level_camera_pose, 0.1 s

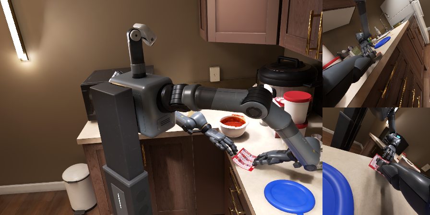R 425 769 969, -16 98 12, -69 -20 69, 2, tips 58 103 74, 30 119 117, 6 125 122, -19 120 116. L 241 770 1148, 21 94 -27, -70 33 64, 2, tips 58 -103 74, 30 -119 117, 6 -124 121, -19 -120 116. Camera 1675, -4 38 92, 100 10 0
R606692492484598512431480569002t500500500i500500500m500500500r500500500 L560692537521594473430533564002t500500500i500500500m500500500r500500500

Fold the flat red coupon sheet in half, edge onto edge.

R606693492485598510431482570000m500496501 L561694537521594473430534563002t500499500i500500501r501501500
